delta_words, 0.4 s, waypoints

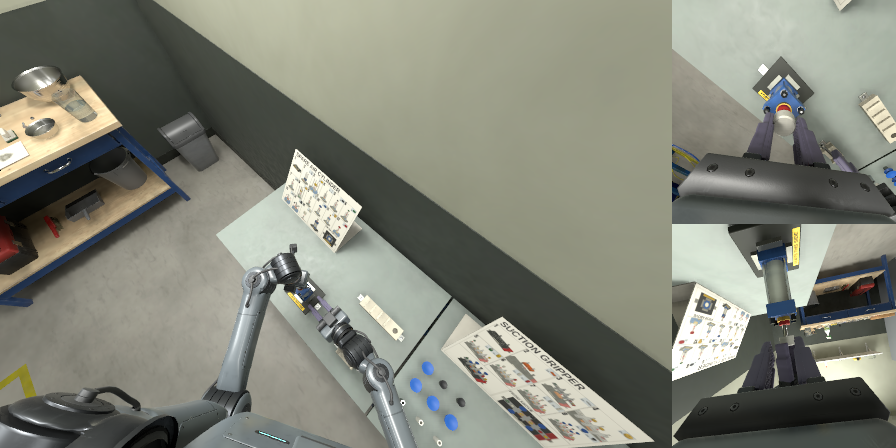R -68 821 90, -63 42 66, -72 0 -69, 30. L -137 818 161, 0 100 0, 98 0 -18, 30. Base. Head 15 64. Camera 1032, 0 90 44, 100 0 0

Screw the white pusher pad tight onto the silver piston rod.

R right 2 up 4 near 3 tipaway 0 L tipaway 0 close 9 E500500
